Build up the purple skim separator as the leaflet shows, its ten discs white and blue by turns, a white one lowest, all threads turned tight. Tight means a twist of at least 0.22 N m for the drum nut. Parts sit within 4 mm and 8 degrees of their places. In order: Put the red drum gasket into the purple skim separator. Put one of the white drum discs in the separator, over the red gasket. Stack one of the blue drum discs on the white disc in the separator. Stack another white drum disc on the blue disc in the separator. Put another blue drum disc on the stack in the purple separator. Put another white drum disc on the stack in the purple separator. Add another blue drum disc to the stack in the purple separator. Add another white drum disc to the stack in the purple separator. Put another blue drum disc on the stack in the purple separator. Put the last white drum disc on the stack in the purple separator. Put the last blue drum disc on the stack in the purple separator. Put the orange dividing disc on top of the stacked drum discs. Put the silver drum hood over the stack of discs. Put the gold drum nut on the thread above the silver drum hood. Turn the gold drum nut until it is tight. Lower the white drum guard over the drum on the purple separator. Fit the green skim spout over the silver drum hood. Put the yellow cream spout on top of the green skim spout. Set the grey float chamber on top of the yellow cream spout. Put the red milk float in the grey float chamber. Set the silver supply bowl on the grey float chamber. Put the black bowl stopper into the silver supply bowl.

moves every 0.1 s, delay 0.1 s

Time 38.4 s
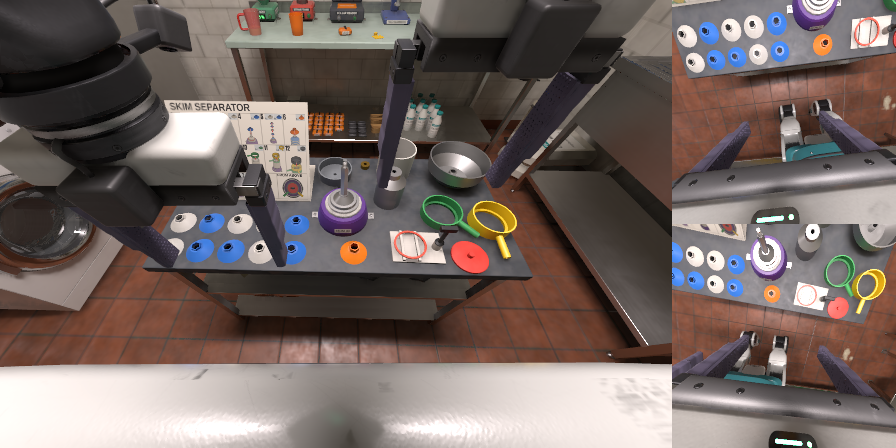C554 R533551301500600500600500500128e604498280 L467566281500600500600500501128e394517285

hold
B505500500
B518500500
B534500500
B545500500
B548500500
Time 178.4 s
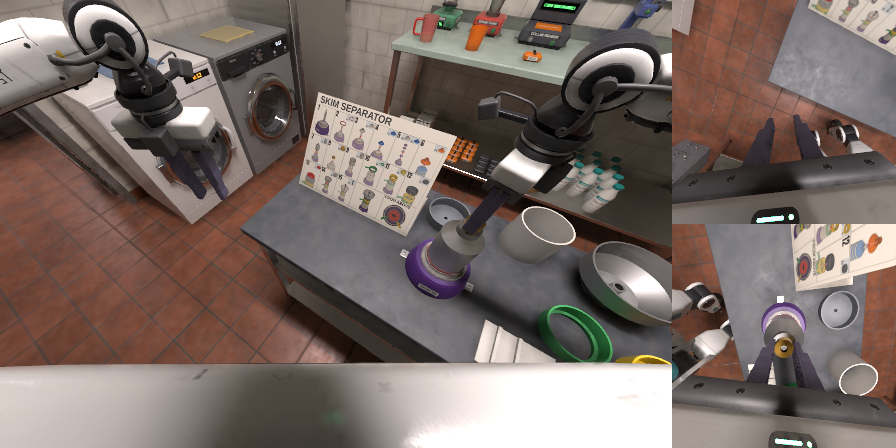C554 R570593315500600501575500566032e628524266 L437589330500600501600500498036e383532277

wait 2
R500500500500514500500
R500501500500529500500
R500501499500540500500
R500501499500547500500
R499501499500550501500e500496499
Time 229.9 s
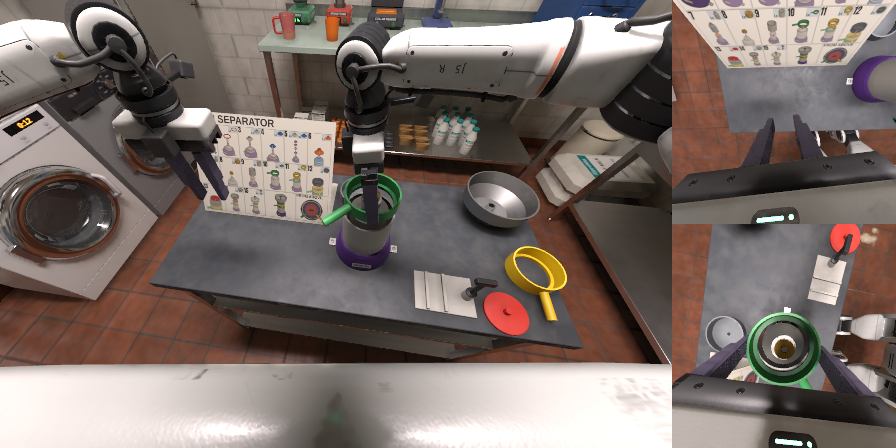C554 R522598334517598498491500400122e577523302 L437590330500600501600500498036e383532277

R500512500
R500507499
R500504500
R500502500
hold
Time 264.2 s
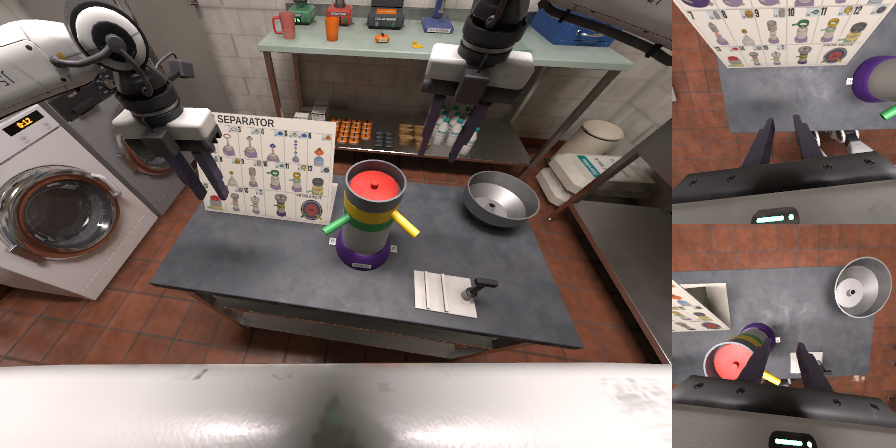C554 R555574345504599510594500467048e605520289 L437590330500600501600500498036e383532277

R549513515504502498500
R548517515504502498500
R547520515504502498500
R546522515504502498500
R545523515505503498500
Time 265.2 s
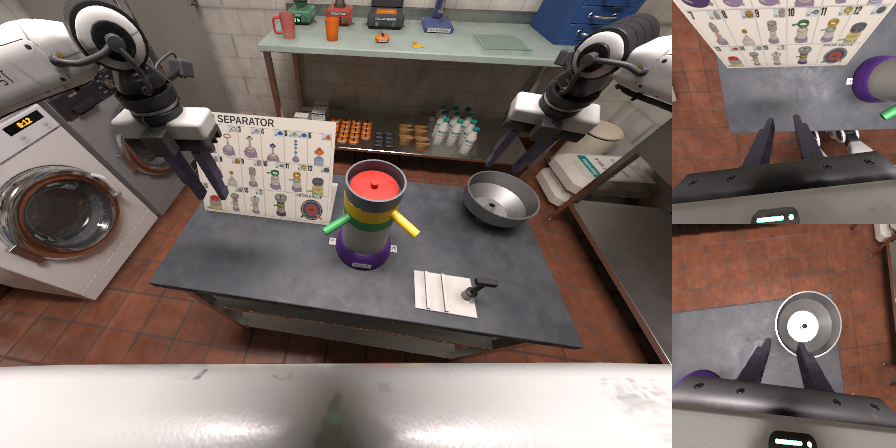C554 R607596361511596525591500459048e623531274 L437589330500600501600500498036e383532277

R543525513504502498500
R537531512504502498500
R528535509503502498500
R515534505
R505526503
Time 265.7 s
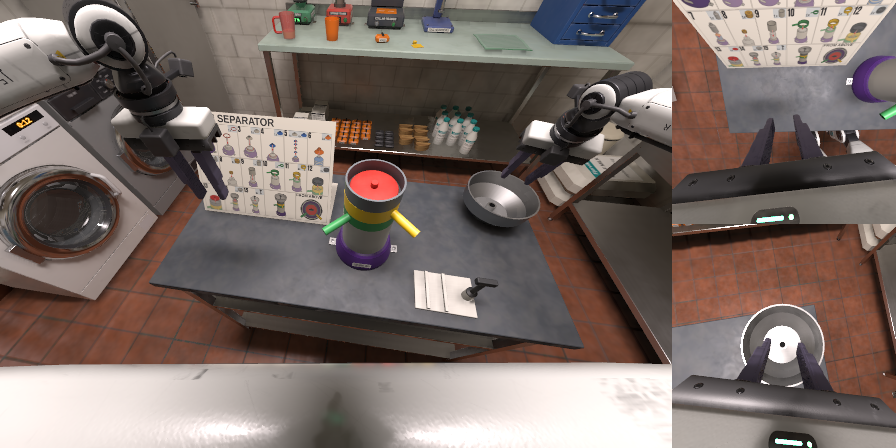C554 R627613367515594530590500456048e624537273 L437589330500600501600500498036e383532277

R501515501
R499507500
hold
hold
hold
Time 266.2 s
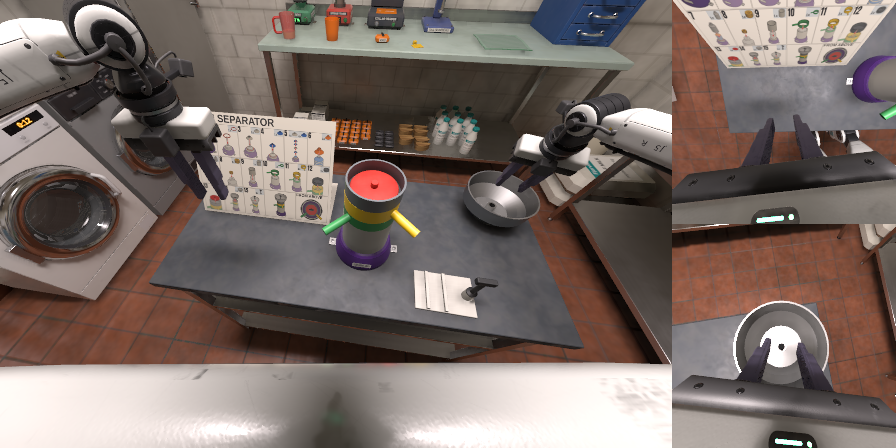C554 R628619368515594530590500456048e623541274 L437589330500600501600500498036e383532277

hold
R500505500
R500511501
R500518501
R499524501
R499526500
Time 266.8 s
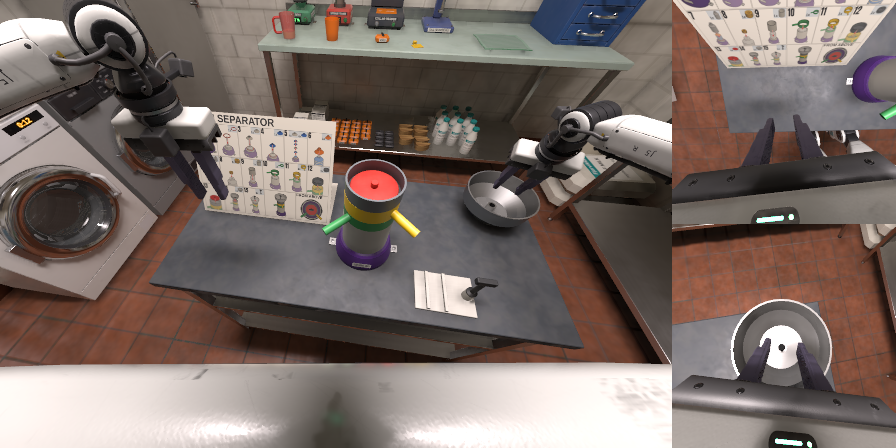C554 R628623368515594530590500456048e622542275 L437589330500600501600500498036e383532277

R500525500
R500525500
R500525500
R500522500
R499518500
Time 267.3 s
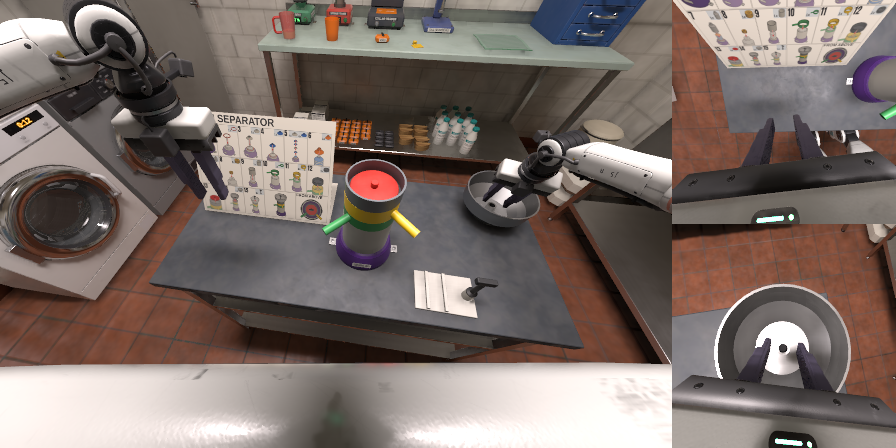C554 R628638368516594530590500456048e619549277 L437589330500600501600500498036e383532277

R500512500
R500506500500500500467
R500503500
hold
hold
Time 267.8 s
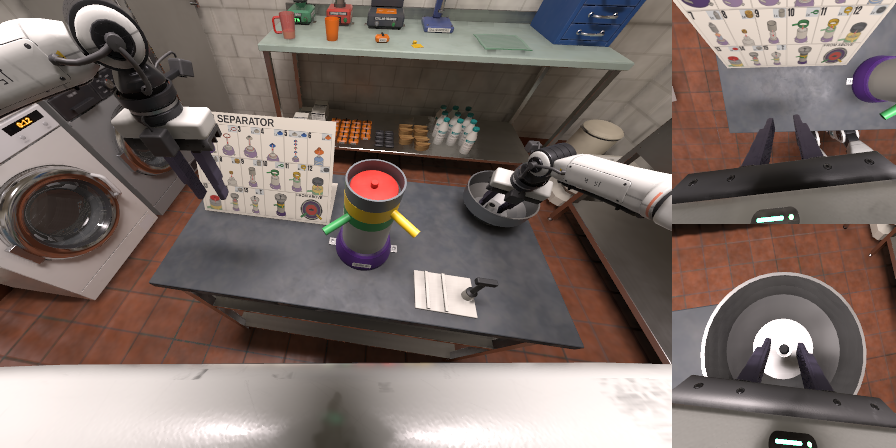C554 R627644368515594530590500456047e617552278 L437589330500600501600500498036e383532277

hold
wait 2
R500494500
R500485500
R497470500
R494457498
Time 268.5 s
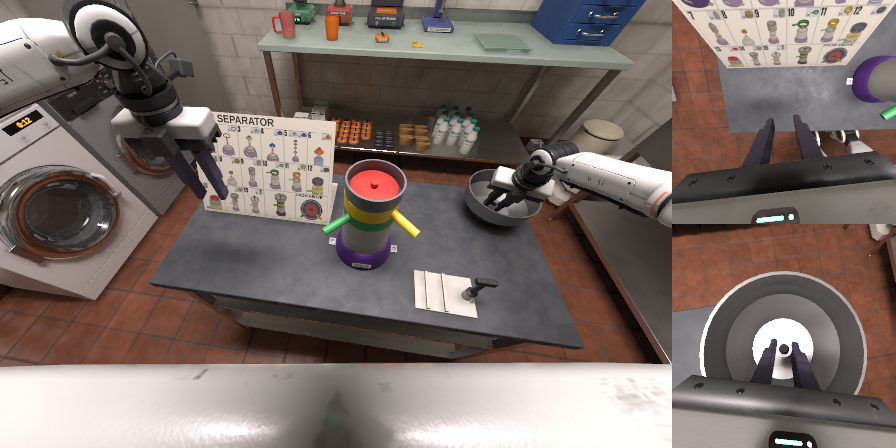C554 R627641368515594530590500456025e618550277 L437589330500600501600500498036e383532277

R488451496501499500500
R481452494e511477490
R474456492500499500500
R469459491499498500500
R466462490
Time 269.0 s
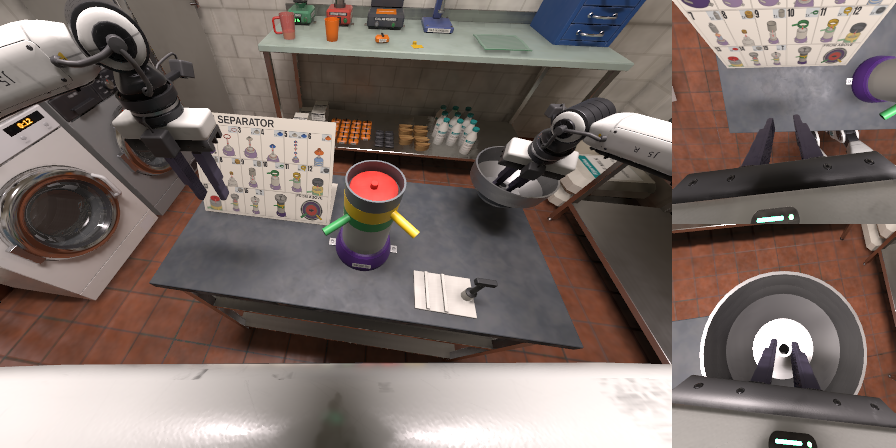C554 R619617365515594532590500457025e624540272 L437590330500600501600500498036e383532277

R465463489500498501500
R464464489500498501500
R463464489499498500500
R462463490500497500500
R463463489
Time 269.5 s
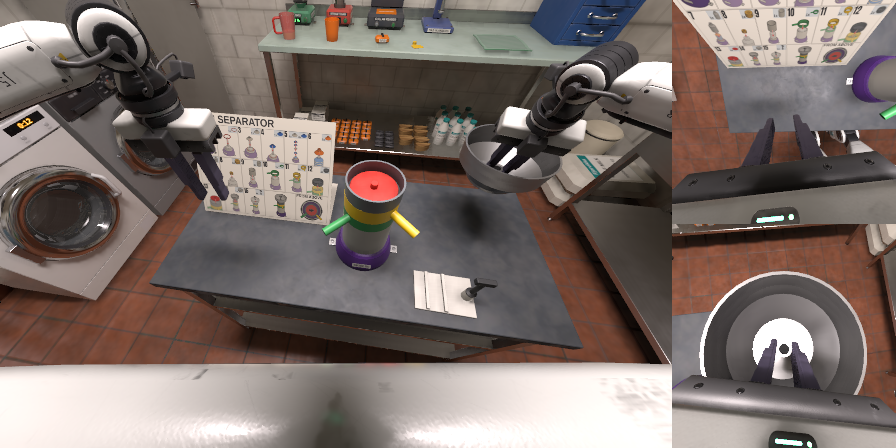C554 R600597359514594531592500460025e625533272 L437590330500600501600500498036e383532277

R463464489500498500500
R461467489499498500500e489482511
R458470488499498501500
R457473487500498500500
R455478486500497500500
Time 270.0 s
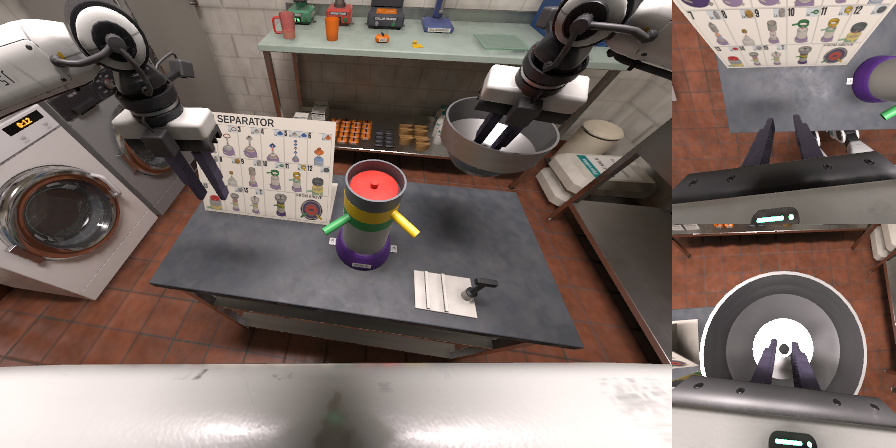C554 R581579354513594532593500463025e620524277 L437590330500600501600500498036e383532277

R453482486
R452487486500498500500
R451492485500497500500
R450496485
R450500485500498501500
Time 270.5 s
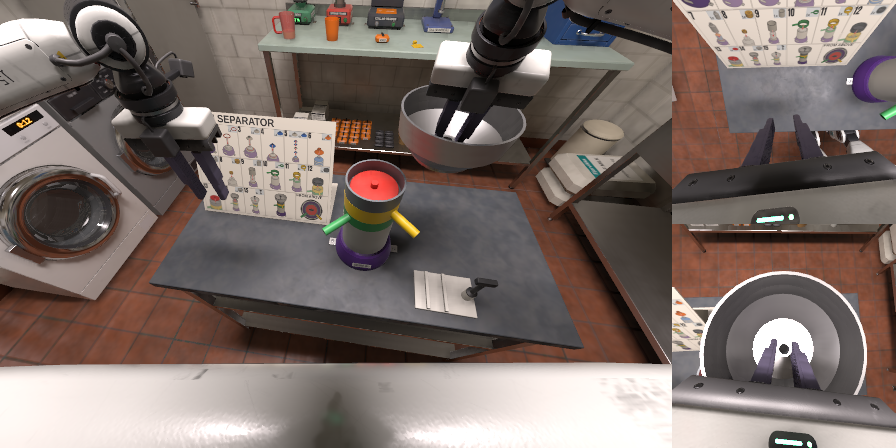C554 R552569345512594532595499468025e608518286 L437590330500600501600500498036e383532277

R451503485500498501500
R453505485500498500500e470493515
R460505487500498500500
R470504491
R484505495500499501500
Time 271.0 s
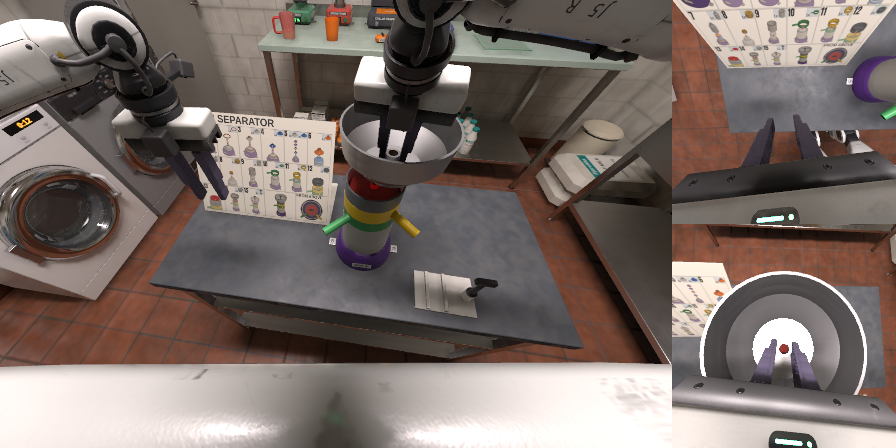C554 R526571337511594533596499471025e591515295 L437590330500600501600500498036e384532277

R495505498
R499503499
R500500500
hold
hold
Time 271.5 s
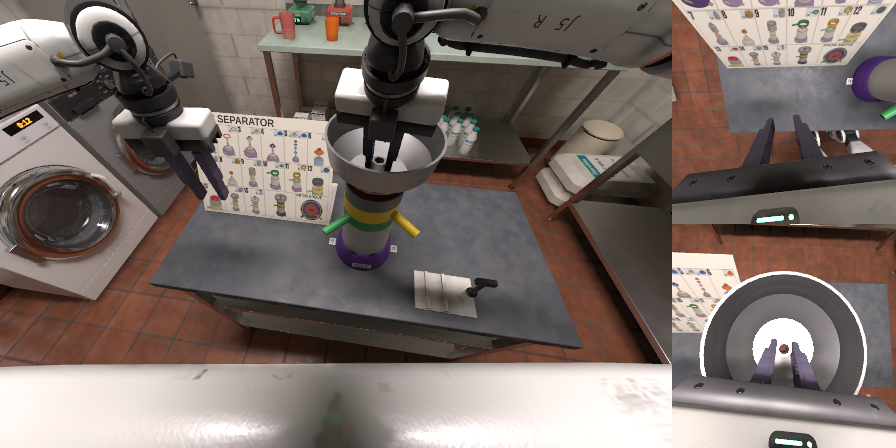C554 R522574335510594533596500472025e588516297 L437590330500600501600500498036e384532277

R500503500
R500507500
R500509500
R500508499
R500506499
R500503500
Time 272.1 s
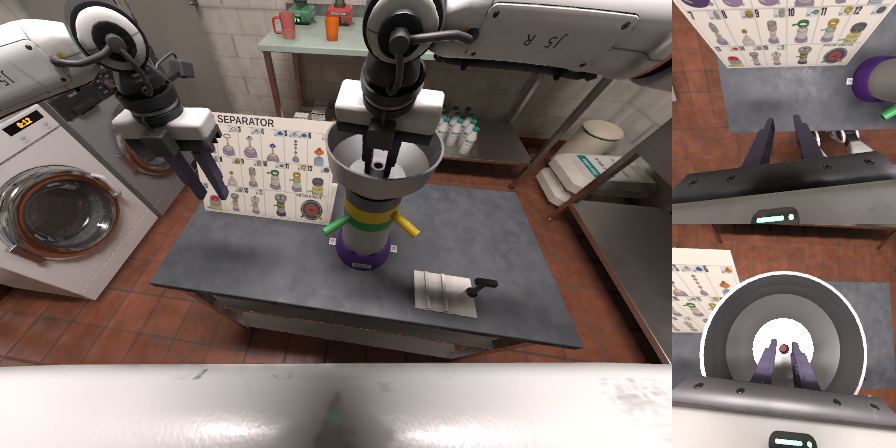C554 R522577335510594533596500472025e588518297 L437590330500600501600500498036e383532277

R500501500
hold
hold
R500500500500500500517
R500501500
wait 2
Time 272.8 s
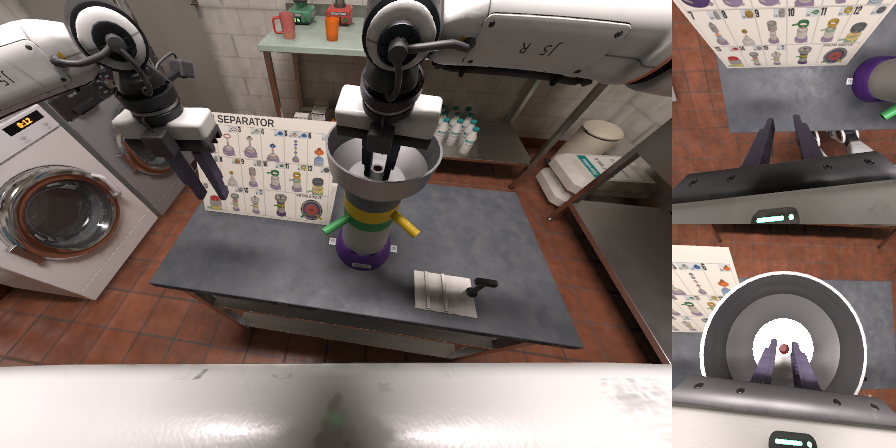C554 R522578335510594533596500472025e589518297 L437590330500600501600500498036e383532277

hold
hold
hold
R500499500
R500495500
R500489500
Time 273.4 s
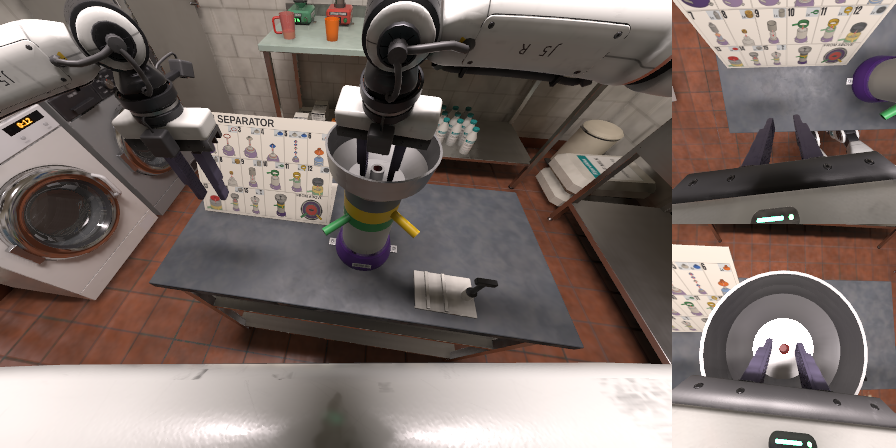C554 R522579335510594533596500472042e588518297 L437590330500600501600500498036e383532277

R500477500
R501462499
R507453496499499500500
R516454490498499500500e511472485
R528463483496499500522e523475479
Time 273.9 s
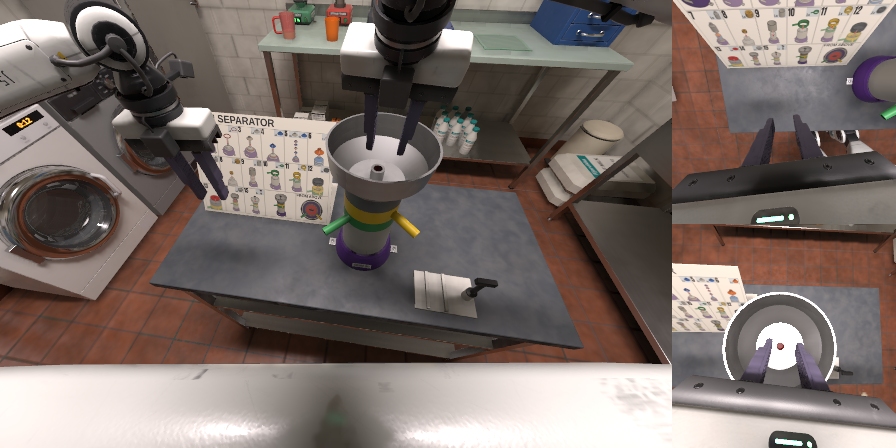C554 R524560334509594532596500473042e589511295 L437590330500600501600500498036e384532277

R538477477495498501500e534487476
R544491473494497501500e542494471
R546500471493497501500e543501469
R546507471493497501500
R546514472493497501500
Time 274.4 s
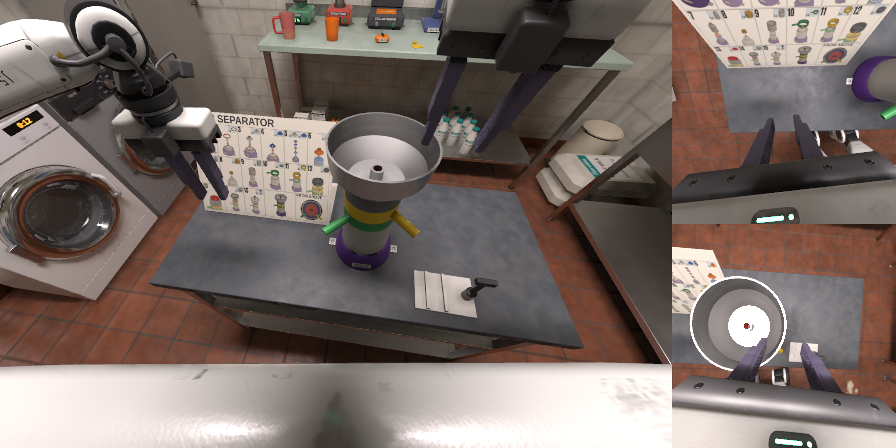C554 R544552322506597524597500477063e608504281 L437590330500600501600500498036e383532277

R545520473493498501500
R542526474492498501500
R538532475492497501500
R535537477493497500500
R532540480494497500500
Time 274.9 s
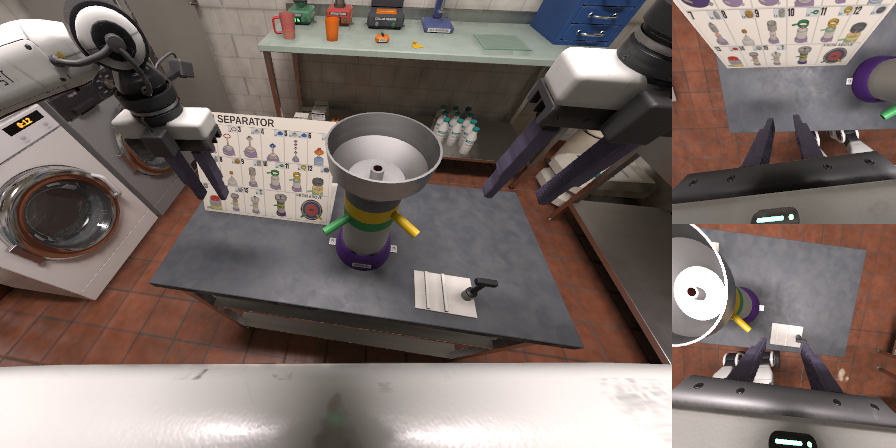C554 R569566306502599510599500483064e628518263 L437590330500600501600500498036e383532277

R528543482495498501500
R524546485495499501500
R520549488496499500500
R515551491497498500500
R511552493
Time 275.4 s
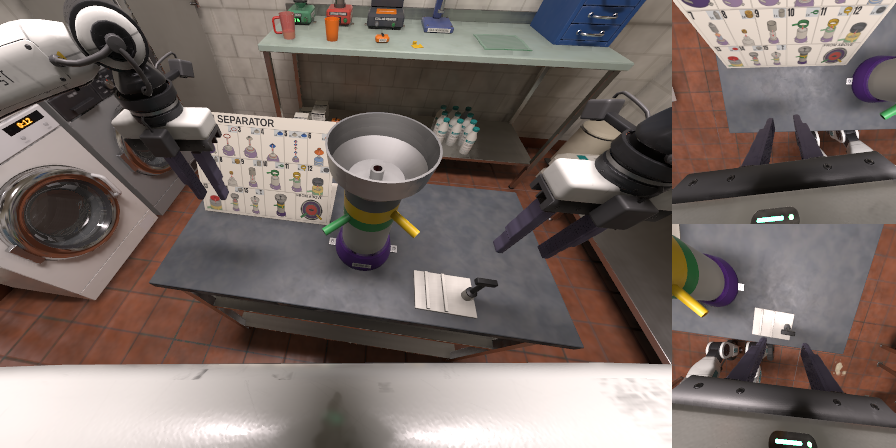C554 R583592297500600501599500487064e637531246 L437590330500600501600500498036e383532277

R507549496
R503542498500500500500
R500530500
R499517500
R500508500
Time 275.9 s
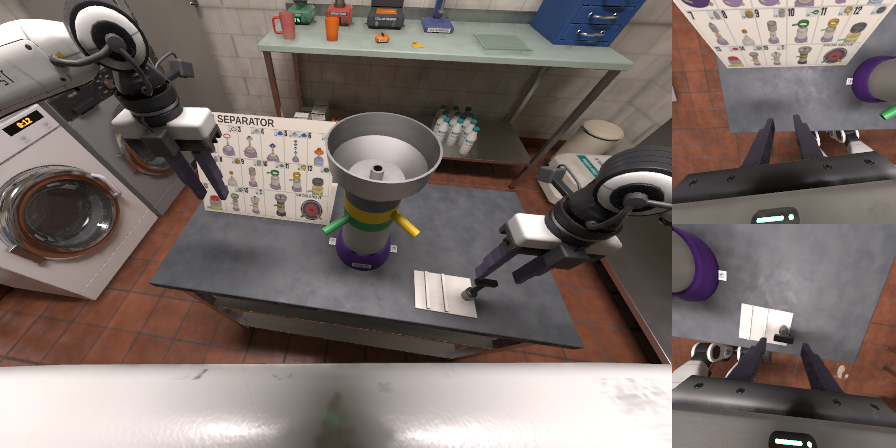C554 R586614296500600500599500488064e638536242 L437590330500600501600500498036e383532277

hold
hold
hold
R500506501500502500500
R500513501500504500500
R500518500
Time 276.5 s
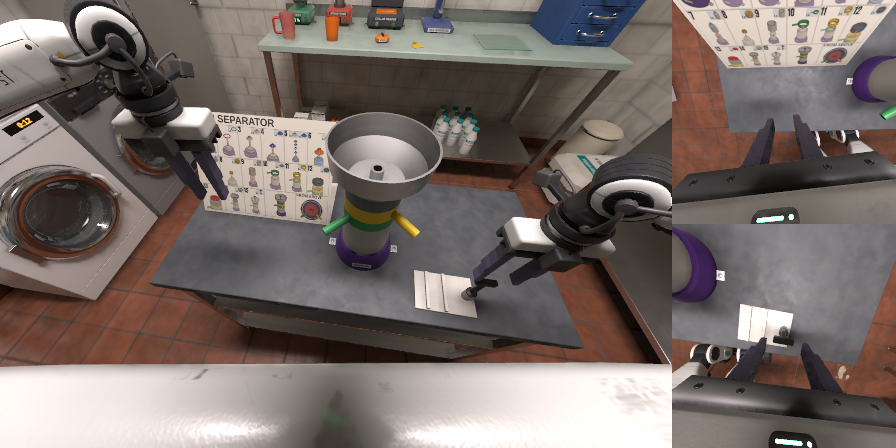C554 R586616296500600500599500486064e638537243 L437590330500600501600500498036e383532277

R500519501500501500500e499500507
R500514500
R500507500500500500469
R500504500
R500502500
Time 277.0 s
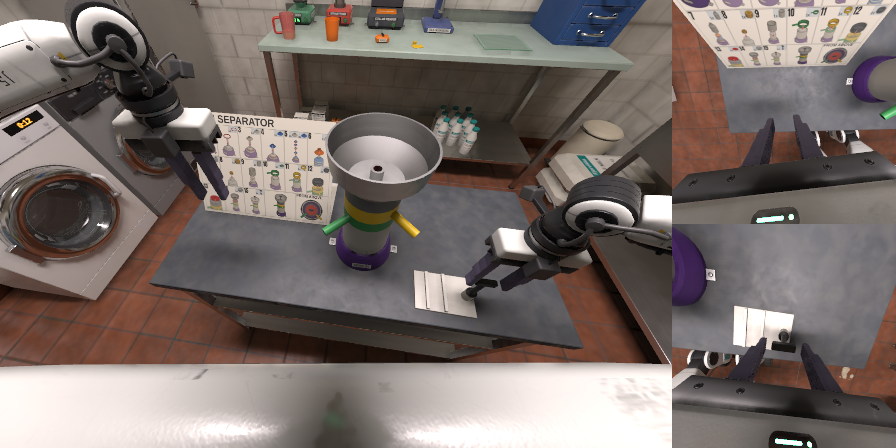C554 R586625296500600500599500484064e637538245 L437590330500600501600500498036e383532277

R500501500
hold
hold
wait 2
R500493500
R500484500
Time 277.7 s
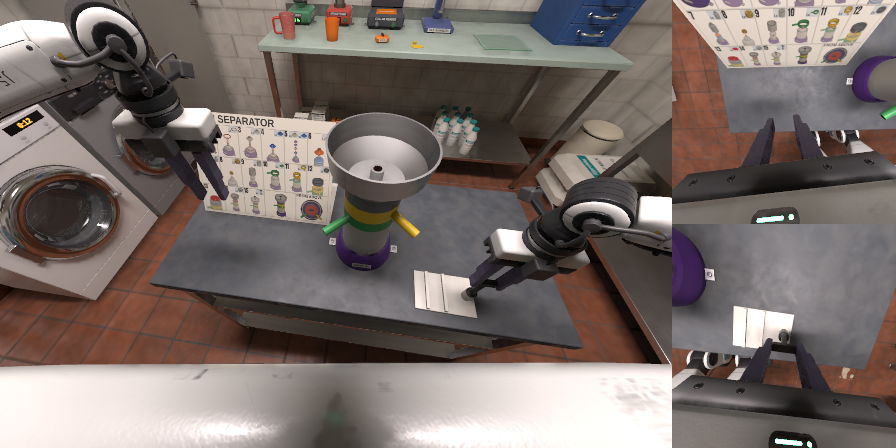C554 R586625296500600500599500484043e637538245 L437590330500600501600500498036e383532277

R500469500
R499456500
R498449501
R497447502
R494446504
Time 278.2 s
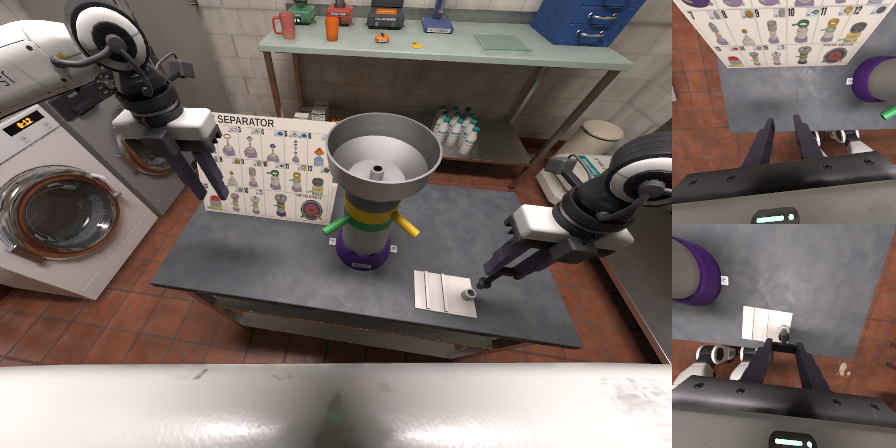C554 R585606296500600500599500484043e638535242 L437590330500600501600500498036e383532277

R490447506
R487448508e493482522
R485448509
R482449511
R479452513
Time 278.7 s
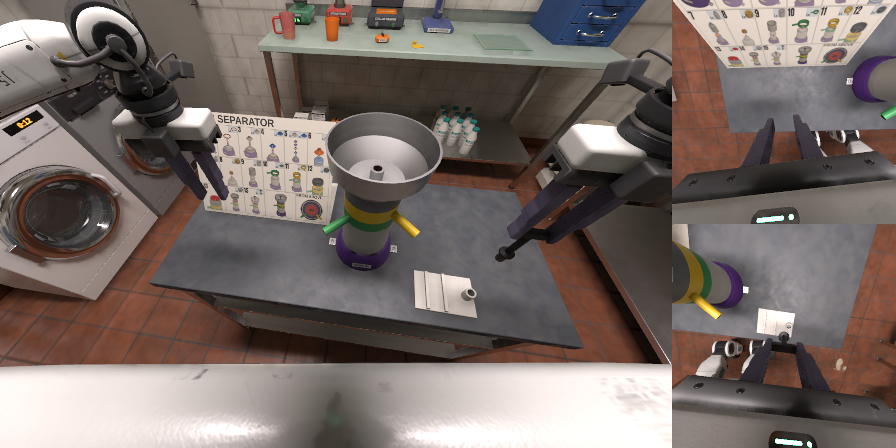C554 R580576300500600500599500484043e635527252 L437590330500600501600500498036e383532277

R476454514
R474455515500499500500e477469528
R472457517e474459521
R470459519e471455515
R467463520e466455512
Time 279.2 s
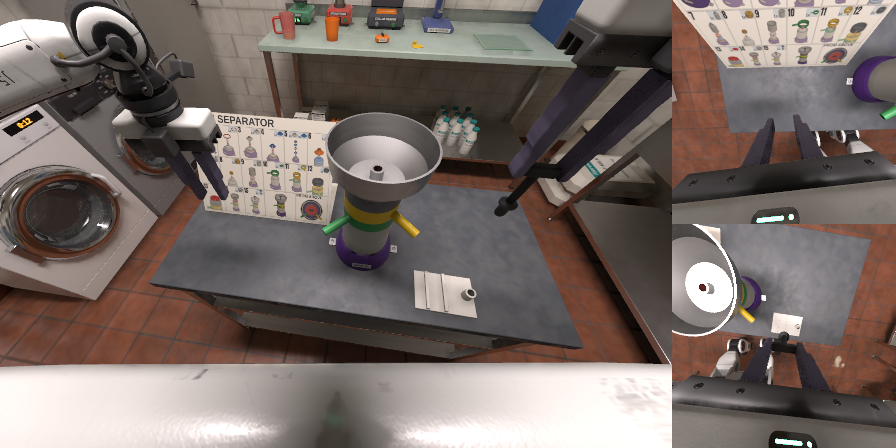C554 R568553306500600499599500485043e623510267 L437590330500600501600500498036e383532277

R464467522e462460513
R461471524e459469517
R459476525501499500500e456473516
R457482526e453478516
R455487527e452487519
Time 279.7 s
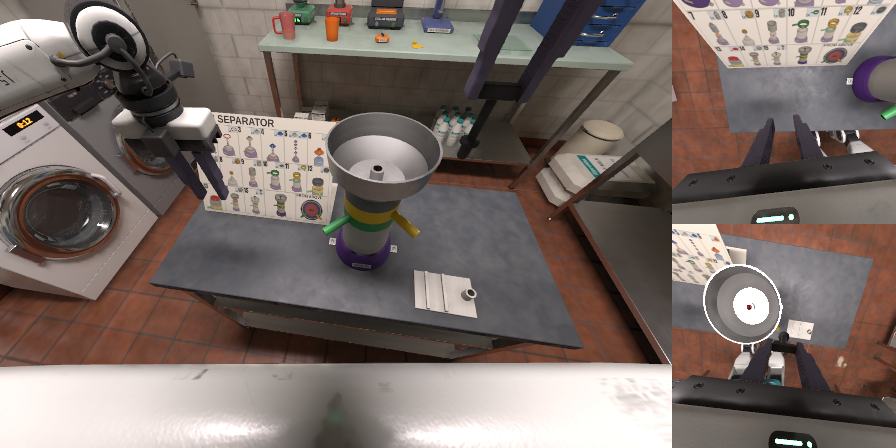C554 R545533320500600499599499485043e600489276 L437590330500600501600500498036e383532277

R456494528e452495520
R459501526e455500517
R470510518
R483517511
R494516505501499501500
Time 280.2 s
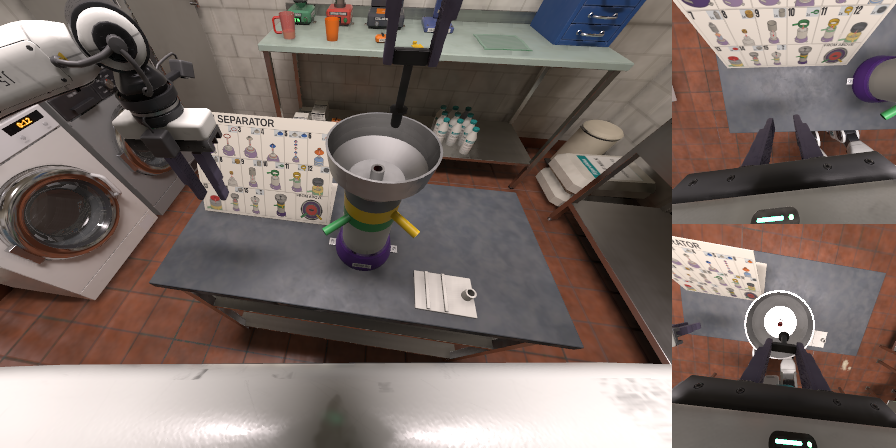C554 R523531333501600499599499486043e576487285 L437590330500600501600500498036e384532277

R499511501
R500505500
hold
hold
hold
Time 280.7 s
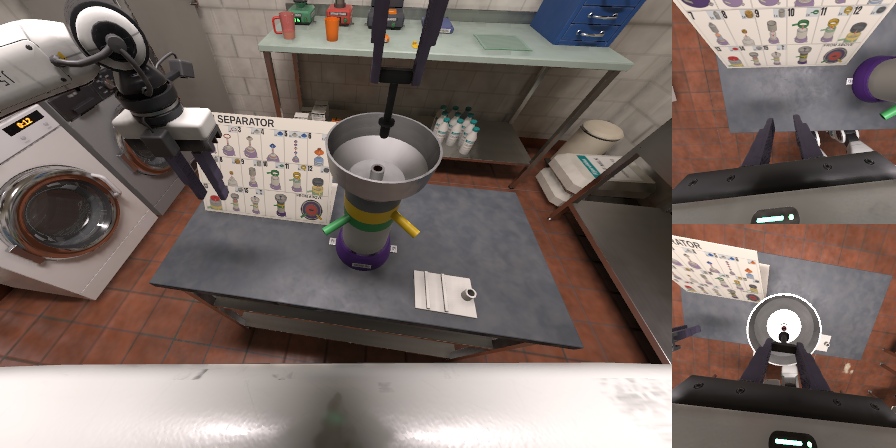C554 R521536334500600500599500486043e576489287 L437590330500600501600500498036e383532277

R500507500
R500516500
R501527500
R501534499
R500531499
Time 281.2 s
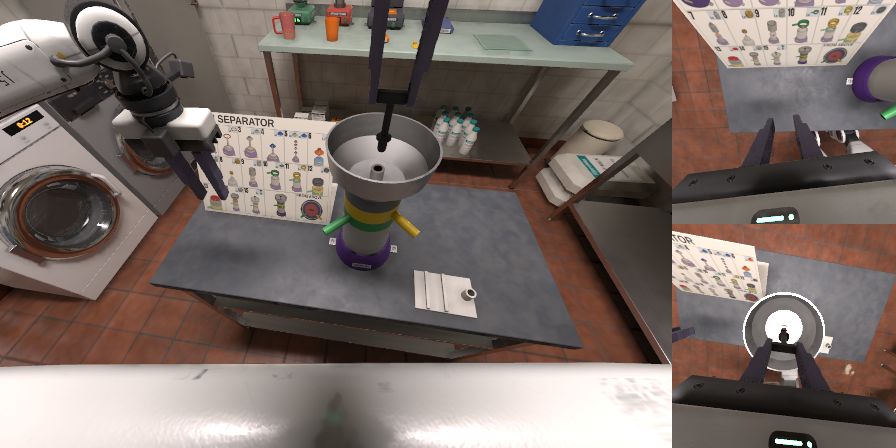C554 R521545334500600500599500486043e578491288 L437590330500600501600500498036e383532277

R500523500
R500516500e502502501
R500513500
R500512500
R500517500
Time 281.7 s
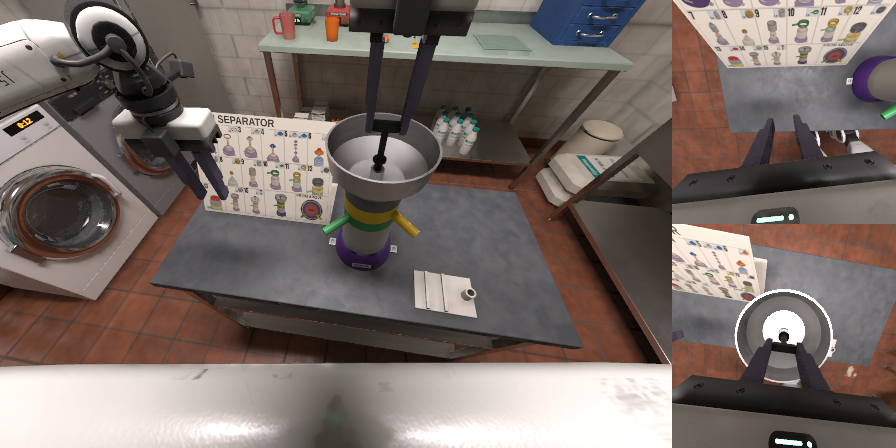C554 R521554335500600501599500486043e581494290 L437590330500600501600500498036e383532278

R500520500
R500519500
R500517500
R501515500
R501515500
